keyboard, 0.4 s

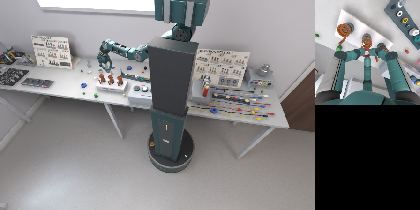R -440 797 1012, 0 100 0, 98 0 -18, 14, tips 0 -16 152, 11 7 151, -15 9 152. Base. Camera 986, -3 79 62, 100 3 0

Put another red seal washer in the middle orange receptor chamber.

> f14 x14
